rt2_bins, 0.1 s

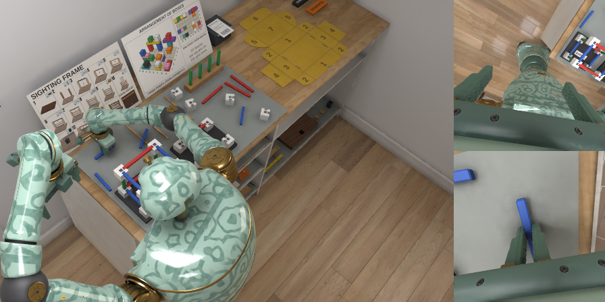R 573 -291 34, 1 0 -100, 97 -25 0, 11. L 326 123 556, -1 0 -100, 0 -100 0, 110. Base. Camera -213 462 1612, 19 -53 -83, -89 -45 9

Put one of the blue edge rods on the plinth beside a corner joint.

0 120 121 135 128 128 142 255 128 128 128 128 128 128 0 128 128 128
